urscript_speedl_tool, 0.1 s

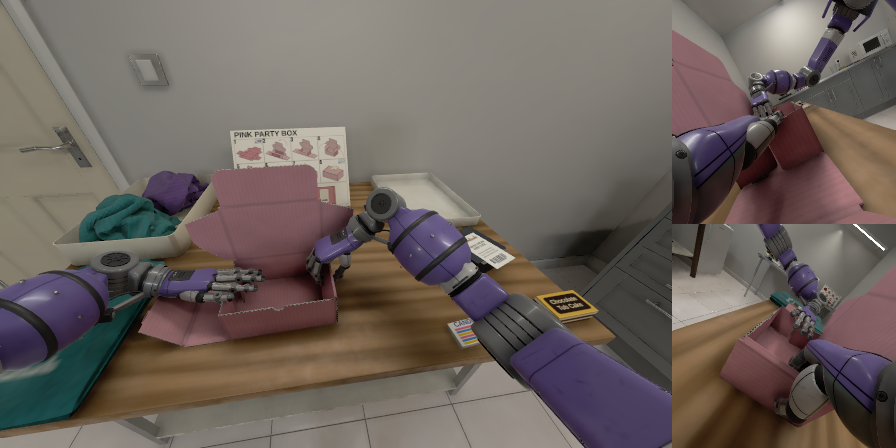R -18 421 360, -11 99 -1, -98 -11 -17, 14, tips 16 35 122, 22 63 125, 4 64 124, -12 71 121. L -244 451 295, 51 86 -7, -85 48 -22, 27, tips 50 -105 74, 27 -140 101, 5 -153 102, -18 -146 96. Base. Camera 463, 0 58 81, 100 0 0

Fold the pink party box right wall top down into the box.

speedl(in_tool([0.000, 0.000, 0.000, 0.00, 0.00, 0.00]), a=5) # right
rq_move(255) # right
set_thumb([0.000, 0.000, 0.000]) # right
set_index([0.000, 0.000, 0.000]) # right
set_middle([0.000, 0.000, 0.000]) # right
set_ring([0.000, 0.000, 0.000]) # right
speedl(in_tool([0.000, 0.000, 0.000, 0.00, 0.00, 0.00]), a=5) # left
rq_move(182) # left
set_thumb([0.000, 0.000, 0.000]) # left
set_index([0.000, 0.000, 0.000]) # left
set_middle([0.000, 0.000, 0.000]) # left
set_ring([0.000, 0.000, 0.000]) # left
set_base([0.000, 0.000, 0.00])
